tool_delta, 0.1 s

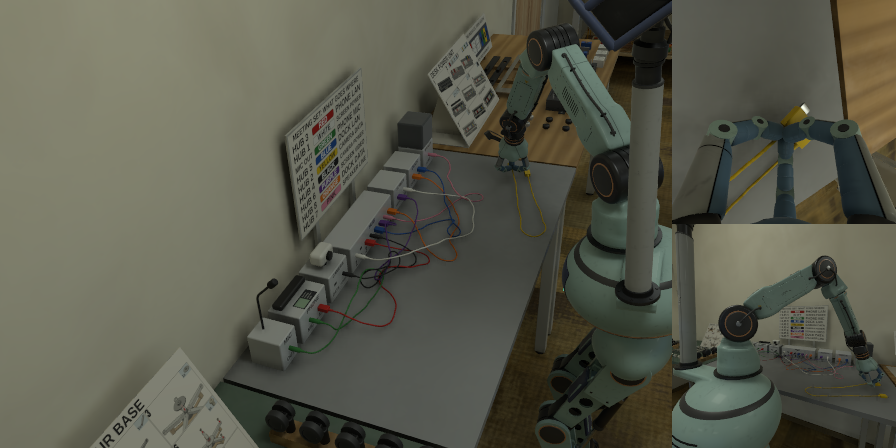R 470 1142 1975, 8 92 39, 94 -21 28, 1, tips 0 -9 133, 7 3 129, -7 6 133. Base. Camera 1977, -5 55 83, 100 9 0

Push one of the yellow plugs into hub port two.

R504502486500502500499t500508495i495498497m510492491
